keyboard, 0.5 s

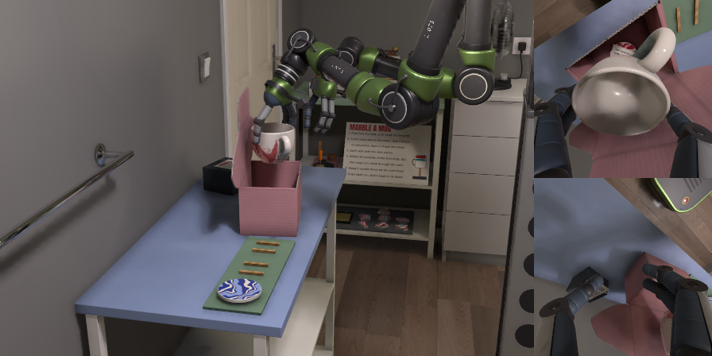R 128 497 1887, -27 95 -14, 45 0 -89, 54, tips 0 -36 146, 12 35 146, -12 35 146. L 6 459 1669, -17 97 16, -67 0 -74, 102, tips 0 59 146, 12 -60 147, -12 -60 147. Base. Camera 702, -1 33 94, 100 2 0

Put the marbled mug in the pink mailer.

L> a1 f7 w4 q1 x15
